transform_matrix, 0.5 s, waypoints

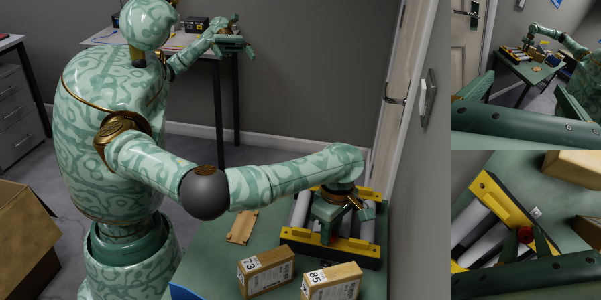R 584 -366 67, 0 1 -100, -74 -67 0, 26. L 409 331 237, 25 -95 -17, -95 -28 17, 110. Base. Camera 358 -1017 760, 0 83 -56, 100 -3 -4
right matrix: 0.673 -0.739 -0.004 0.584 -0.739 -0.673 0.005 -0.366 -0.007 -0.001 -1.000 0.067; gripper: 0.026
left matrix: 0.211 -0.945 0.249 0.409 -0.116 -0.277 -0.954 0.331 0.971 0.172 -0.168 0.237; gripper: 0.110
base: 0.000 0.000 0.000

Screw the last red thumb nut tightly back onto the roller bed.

right matrix: -0.428 -0.904 0.001 0.586 -0.904 0.428 0.002 -0.366 -0.002 0.000 -1.000 0.067; gripper: 0.000
left matrix: 0.210 -0.946 0.248 0.409 -0.116 -0.276 -0.954 0.331 0.971 0.172 -0.168 0.237
